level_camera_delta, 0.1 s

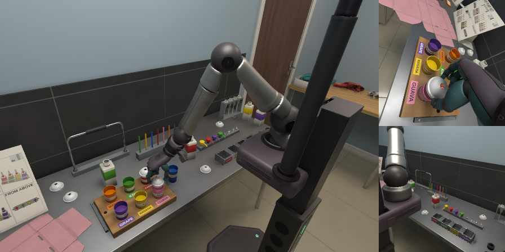R -103 702 695, 0 100 0, -94 0 -34, 32, tips 15 13 125, 16 78 126, 6 44 67, -10 41 59, -22 41 53. Base. Camera 828, 3 52 86, 100 -5 0

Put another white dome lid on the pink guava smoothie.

R499517500500500500485t500506500i500494500m500500500r500500501l500500500 B500500500
